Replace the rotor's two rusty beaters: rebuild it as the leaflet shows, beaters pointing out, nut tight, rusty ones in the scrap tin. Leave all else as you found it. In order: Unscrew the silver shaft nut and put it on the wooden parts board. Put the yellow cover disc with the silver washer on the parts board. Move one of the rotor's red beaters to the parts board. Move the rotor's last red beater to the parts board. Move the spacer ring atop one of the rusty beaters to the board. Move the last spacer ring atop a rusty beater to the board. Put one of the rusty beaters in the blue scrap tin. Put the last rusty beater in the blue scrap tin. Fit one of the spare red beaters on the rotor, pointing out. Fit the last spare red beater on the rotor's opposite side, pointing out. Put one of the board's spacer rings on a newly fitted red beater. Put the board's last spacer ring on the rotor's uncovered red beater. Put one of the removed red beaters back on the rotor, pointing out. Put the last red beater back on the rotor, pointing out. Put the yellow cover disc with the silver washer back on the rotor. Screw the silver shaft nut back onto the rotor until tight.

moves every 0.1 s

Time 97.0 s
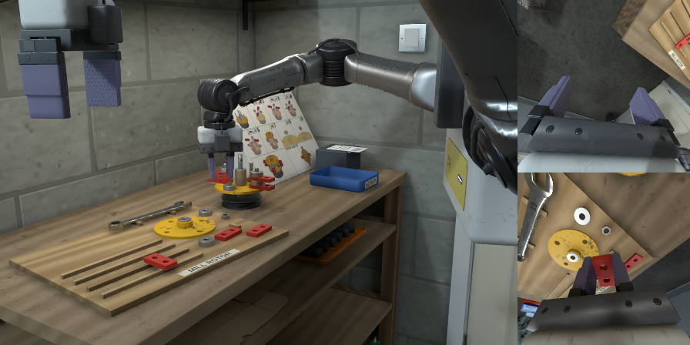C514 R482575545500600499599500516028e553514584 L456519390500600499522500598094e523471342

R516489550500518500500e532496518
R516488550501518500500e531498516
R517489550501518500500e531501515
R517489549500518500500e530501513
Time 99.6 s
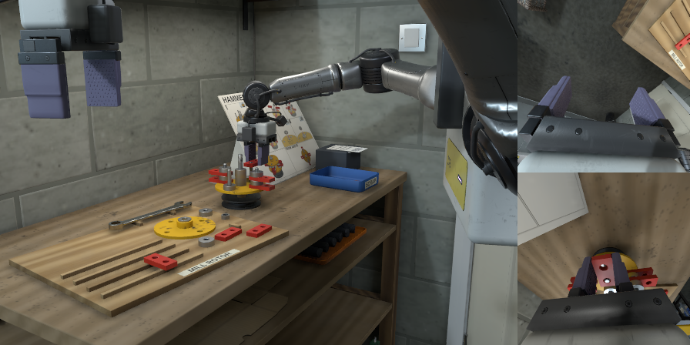C514 R501582602500600500584500446028e581520597 L456519390500600499522501598094e523471343

R500518500
R500515500
R500510500
R500505500
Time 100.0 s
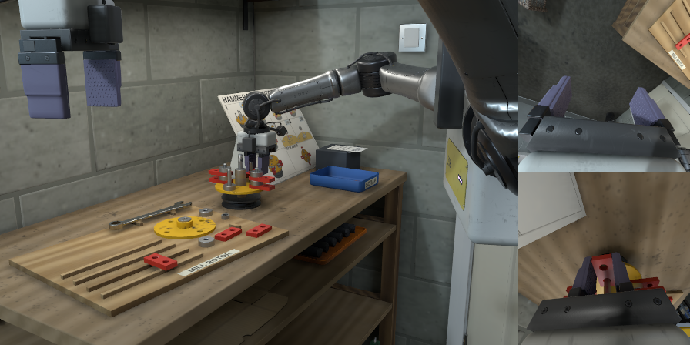C514 R501588602500600500584500446028e580522597 L456519390500600499522501598094e523471343

hold
hold
R500502500500500500513
hold
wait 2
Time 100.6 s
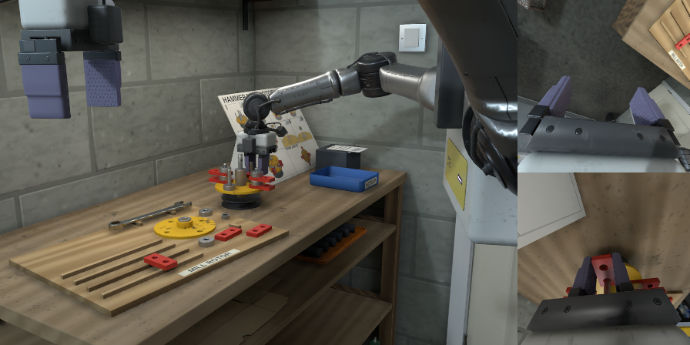C514 R501588602500600500584500446032e580522597 L456519390500600499522501598094e523471343

hold
hold
hold
hold
R500492500
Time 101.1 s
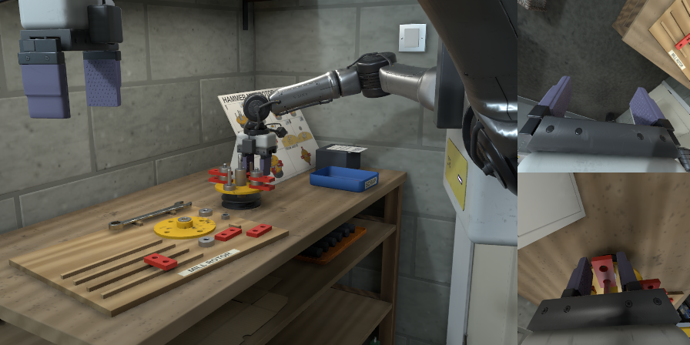C514 R501589602500600500584500446041e580522597 L456519390500600499522501598094e523471343

R500483500
R500472500
R500464498
R497462490500497500500
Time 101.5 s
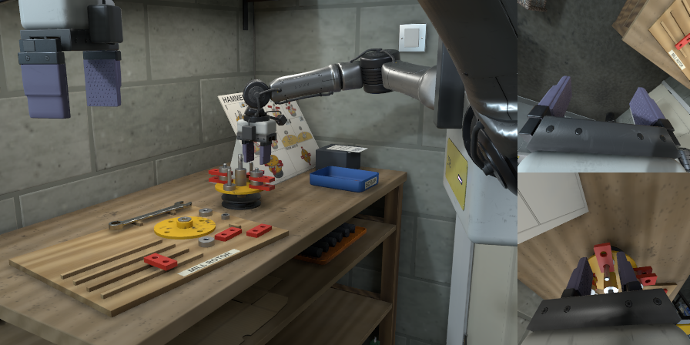C514 R501578602499600500584501446041e582519597 L456519390500600499522501598094e523471343

R493466479500493500500
R488477465500489499500e488485495
R485488455500486499500
R483498449500484500500
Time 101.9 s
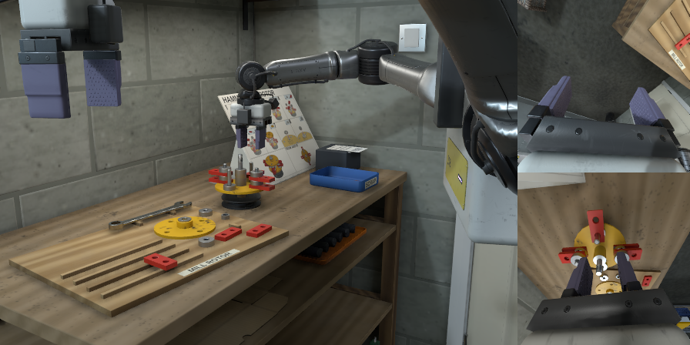C514 R497567588500600500591500459041e578514595 L456519390500600499522501598094e523471343

R483505447500483500500
R484508446500482500500
R483508446500482500500
R483509446500483500500e468495485
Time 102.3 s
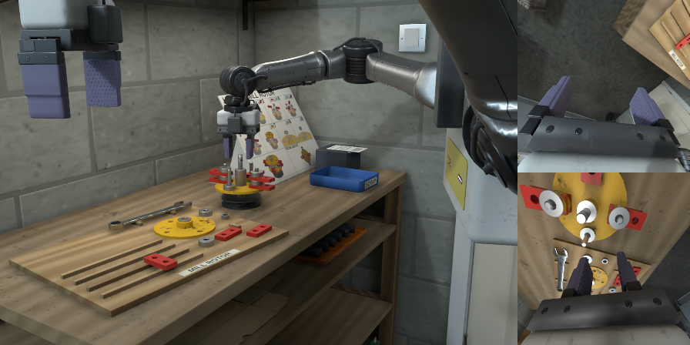C514 R490570566500600501599500484041e567513591 L456519390500600499522501598094e523471343

R482509446499483500500e466494482
R483509446499482500500
R483509447500482500500
R483509447500483500500
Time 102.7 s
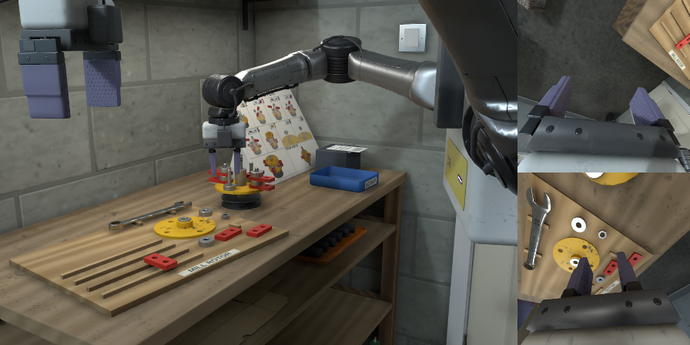C514 R482574543500600501600500510041e552512583 L456519390500600499522501598094e523471343

R482509446500483500500
R482509446500483500500e464502470
R483509446500483500500e465501467
R483509446499483500500e467504466
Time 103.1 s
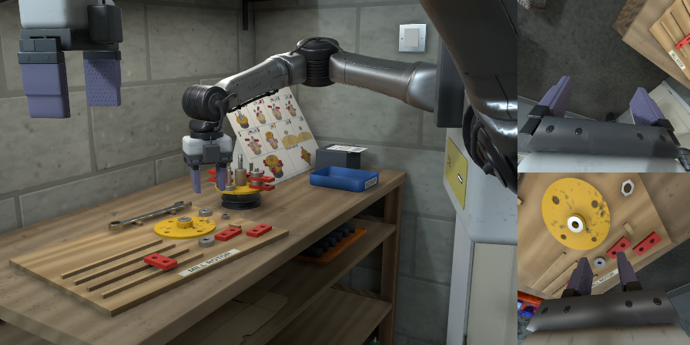C514 R476577523500600501595500531041e536513570 L456519390500600499522501598094e523471343

R483509446499482500500e468505463
R483509446500482500500
R483509446500483501500
R483509447500483501500
